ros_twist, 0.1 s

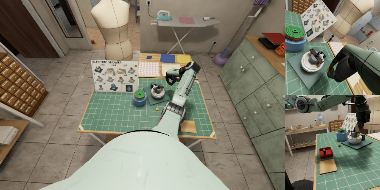R 749 -196 1041, 0 0 -100, 77 63 0, 7, tips 19 37 148, 21 74 150, 8 53 76, -13 50 68. Camera 102 3 1750, 58 3 -81, 5 -100 0

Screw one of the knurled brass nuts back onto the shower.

twist: {linear: {x: -0.002, y: 0.079, z: 0.030}, angular: {x: -0.07, y: 0.00, z: 0.72}}
gripper: {position: 0.000}
thumb: {thumb_x: 0.000, thumb_y: 0.000, thumb_z: 0.000}
index: {index_x: 0.000, index_y: 0.000, index_z: 0.000}
middle: {middle_x: 0.000, middle_y: 0.000, middle_z: 0.000}
ring: {ring_x: 0.000, ring_y: 0.000, ring_z: 0.000}
